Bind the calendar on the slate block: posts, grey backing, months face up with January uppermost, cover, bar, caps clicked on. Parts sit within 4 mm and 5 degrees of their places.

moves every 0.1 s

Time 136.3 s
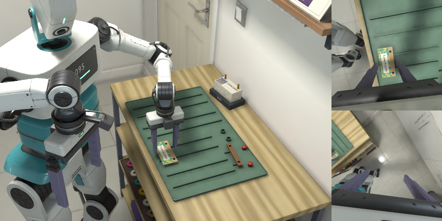C538 R451692420500600500460500409128e376635416 L499783548500600500594500534068e492723623

L500501500
L501505500
L501509500
L500511500
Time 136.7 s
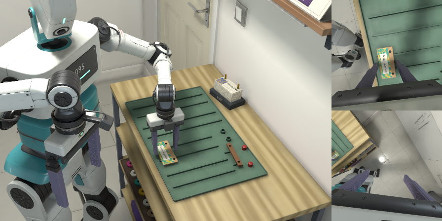C538 R451692420500600500460500409128e376635416 L499785548500600500594500534068e491723623

L500510500
L500506500
hold
L500501500
L500500500500500500484
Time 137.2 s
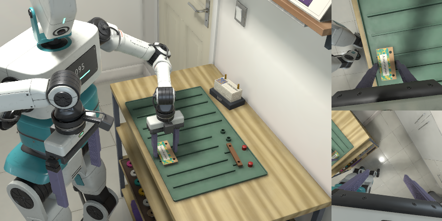C538 R451692420500600500460500409128e376635416 L499788548500600500594500534068e491724623

L500500500
hold
hold
hold
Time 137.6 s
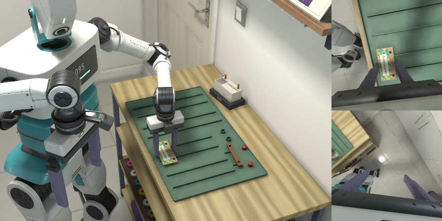C538 R451692420500600500460500409128e376635416 L499788548500600500594500534057e491724623

hold
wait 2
L500494500
L502486502
L509481510
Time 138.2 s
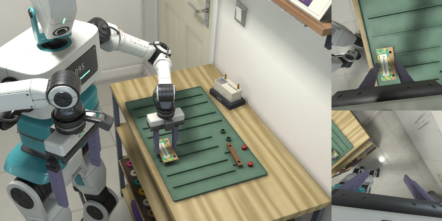C538 R451692420500600500460500409128e376635416 L500784549500600500594500534057e491723623

L516480521500499501500
L525480534500498501500
L532481543500497500500
L535483547500496500500
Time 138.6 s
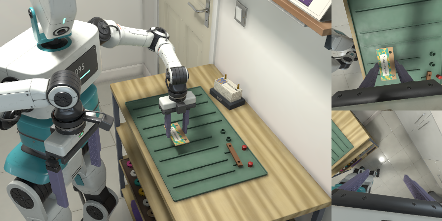C538 R451692420500600500460500409128e376635416 L512775565500600500593500537057e490713635

L536485548500497500500
L537487548500497500500
L537488549500497499500
L538490549501497499500
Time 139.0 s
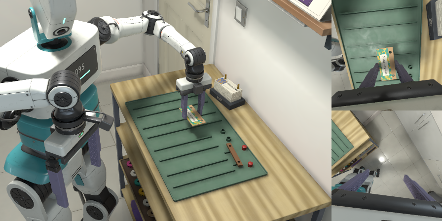C538 R451692420500600500460500409128e376635416 L528769586500600499591500542057e484700646

L538490549501496499500
L537491549501496500500
L537492550500497500500
L538493550500497499500
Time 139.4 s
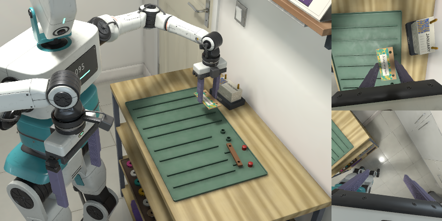C538 R451692420500600500460500409128e376635416 L544766608499600499589501546057e481695649

L538494549501497499500
L537495549501497499500
L537497549501497499500
L535498545501497499500
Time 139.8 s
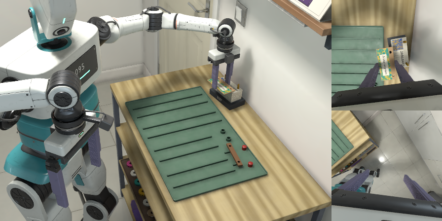C538 R451692420500600500460500409128e376635416 L560764630500600498586501551057e485696646

L530500538501497499500
L521501527
L513502516502499500500
L507501507
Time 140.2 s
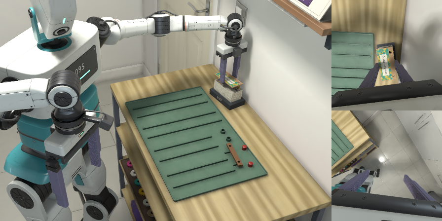C538 R451692420500600500460500409128e376635416 L568764640499600499585501553057e492698639

hold
hold
L500500500
hold
L500503500
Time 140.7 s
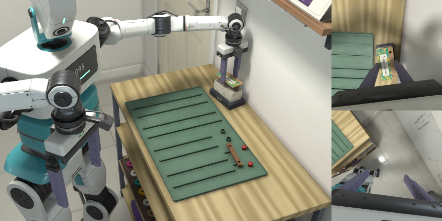C538 R451692420500600500460500409128e376635416 L568764641500600500585500553057e493698638

L500506501
L500509501
L500511500
L500512499
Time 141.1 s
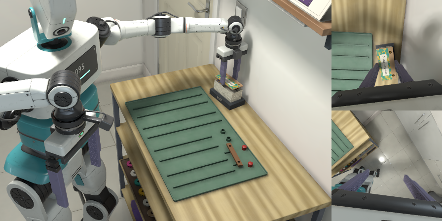C538 R451692420500600500460500409128e376635416 L568768641500600500585500553057e493699637

L500511499
L500508500
L500503500500500500511
L500501500
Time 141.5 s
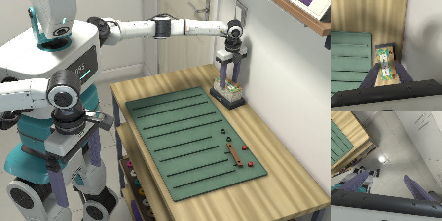C538 R451692420500600500460500409128e376635416 L568771641500600500585501553057e493700637

hold
hold
hold
hold
L500493500
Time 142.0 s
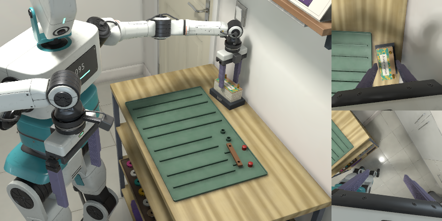C538 R451692420500600500460500409128e376635416 L568771641500600500585500553068e493700637

L500485499
L500479494500501499500
L499479485500502500500
L499486468500503500500
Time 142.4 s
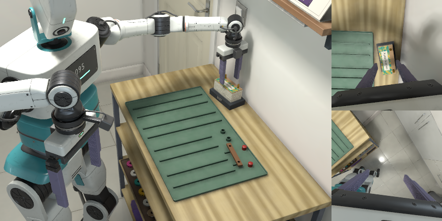C538 R450692420500600500460500409128e376635416 L568763638500600500586500552068e492698638

L498496452500504500500
L497505443500505501500
L498510440500505501500
L498513439499505500500
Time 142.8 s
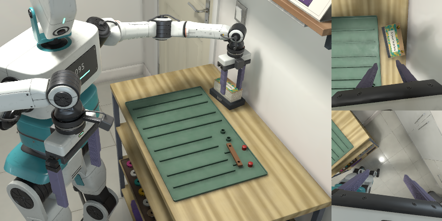C538 R450692420500600500460500409128e376635416 L567764614500600500589500546068e495701634

L497514440499506500460
L497515441500506500500
L498515440500505500500
L498516440499505500500
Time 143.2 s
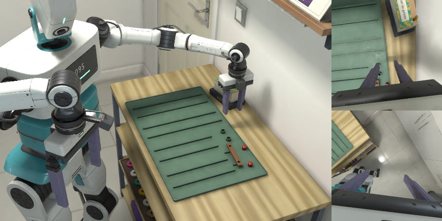C538 R451692420500600500460500409128e376635416 L566771588500600500592500538043e500707624

L497516441499506500500
L497516441500505500500
L497515441500505500500
L498513446500505500500
